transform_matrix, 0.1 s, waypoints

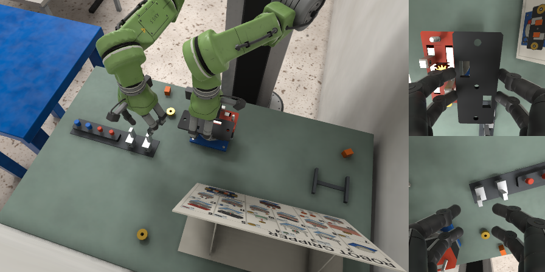R 561 -200 948, 1 0 -100, -25 -97 0, 42, tips 18 -29 146, 18 29 147, -18 29 147, -18 -28 147. L 525 -38 955, 0 0 -100, 100 0 0, 52, tips 18 34 146, 18 -35 146, -18 -34 146, -18 34 146. Base. Camera 899 77 1603, -46 -15 -88, -30 95 -1
right matrix: 0.968 -0.249 0.007 0.561 -0.249 -0.969 0.000 -0.200 0.007 -0.002 -1.000 0.948; gripper: 0.042; thumb: 0.018 -0.029 0.146; index: 0.018 0.029 0.147; middle: -0.018 0.029 0.147; ring: -0.018 -0.028 0.147
left matrix: 0.001 1.000 -0.001 0.525 1.000 -0.001 -0.001 -0.038 -0.001 -0.001 -1.000 0.955; gripper: 0.052; thumb: 0.018 0.034 0.146; index: 0.018 -0.035 0.146; middle: -0.018 -0.034 0.146; ring: -0.018 0.034 0.146
base: 0.000 0.000 0.000

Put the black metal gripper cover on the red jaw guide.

right matrix: 0.968 -0.249 0.008 0.560 -0.249 -0.969 -0.001 -0.200 0.008 -0.001 -1.000 0.949; thumb: 0.018 -0.029 0.147; ring: -0.018 -0.029 0.147
left matrix: 0.015 1.000 0.001 0.479 1.000 -0.015 0.003 -0.037 0.003 0.001 -1.000 0.954; gripper: 0.038; thumb: 0.018 0.020 0.143; index: 0.018 -0.016 0.141; middle: -0.018 -0.014 0.141; ring: -0.018 0.013 0.141
